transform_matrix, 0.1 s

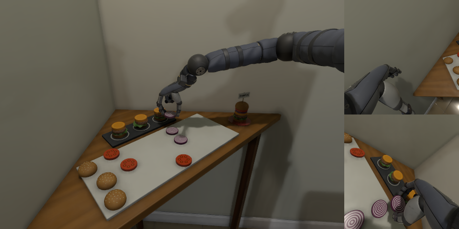R 590 -366 80, 0 0 -100, 100 1 0, 44, tips 15 13 125, 24 72 125, 6 72 126, -10 41 63, -22 39 57. L 586 228 325, 0 0 -100, -100 0 0, 96, tips 15 12 123, 21 -106 124, 4 -106 125, -13 -107 122, -28 -104 102. Camera 292 272 443, 36 -80 -47, -91 -40 -1
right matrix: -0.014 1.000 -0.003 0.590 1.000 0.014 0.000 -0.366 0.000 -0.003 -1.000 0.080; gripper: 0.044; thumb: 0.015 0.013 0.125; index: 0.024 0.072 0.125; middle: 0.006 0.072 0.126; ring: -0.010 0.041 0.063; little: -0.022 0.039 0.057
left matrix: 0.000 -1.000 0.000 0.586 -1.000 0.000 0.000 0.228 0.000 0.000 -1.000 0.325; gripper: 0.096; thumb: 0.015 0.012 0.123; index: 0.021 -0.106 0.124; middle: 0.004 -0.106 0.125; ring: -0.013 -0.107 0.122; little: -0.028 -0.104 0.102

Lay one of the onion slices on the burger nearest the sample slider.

right matrix: 0.012 1.000 0.005 0.631 1.000 -0.012 -0.002 -0.392 -0.002 0.005 -1.000 0.087; gripper: 0.029; thumb: 0.015 0.017 0.124; index: 0.024 0.070 0.125; middle: 0.006 0.071 0.125; little: -0.021 0.039 0.057
left matrix: 0.001 -1.000 0.000 0.586 -1.000 -0.001 0.000 0.229 0.000 0.000 -1.000 0.325
